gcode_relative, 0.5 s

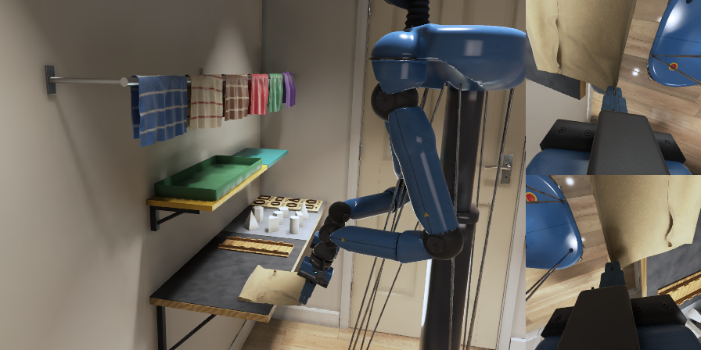R 295 -84 794, 33 0 -95, 95 -1 33, 2. L 298 143 793, 33 -1 -94, -94 2 -33, 2. Base. Camera 106 1441 1468, 24 -95 -22, -97 -25 2

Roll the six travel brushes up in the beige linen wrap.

T1 G91 G1 X3.5 Y-0.3 Z28.2 A0.1 B2.9 C0.0 S1.9
T2 G91 G1 X3.8 Y0.1 Z28.3 A0.1 B2.7 C0.2 S3.5
